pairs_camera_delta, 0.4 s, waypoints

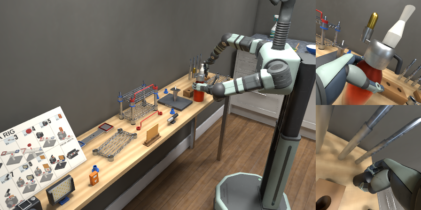R 413 -289 2321, -2 87 49, -26 -48 84, 28, tips 13 18 104, 18 59 105, 3 59 105, -10 56 102. L 293 -146 1900, 4 -23 97, 100 3 -3, 70, tips 13 2 105, 17 -82 106, 3 -79 107, -10 -81 104. Base. Camera 914, 1 -87 -49

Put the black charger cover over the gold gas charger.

R: position x=+1 y=-6 z=-3 grip=-17 thumb thumb_x=+3 thumb_y=+31 thumb_z=-11 index index_x=-1 index_y=-19 index_z=-6 middle middle_x=+1 middle_y=-12 middle_z=-4 ring ring_x=+0 ring_y=-3 ring_z=+0 | L: position x=+0 y=+0 z=+0 grip=-15 thumb thumb_x=-1 thumb_y=-36 thumb_z=-1 index index_x=-1 index_y=+14 index_z=+2 middle middle_x=+1 middle_y=+15 middle_z=-2 ring ring_x=+0 ring_y=+10 ring_z=+1 | base forward=+0 left=+0 turn_left=+0.0
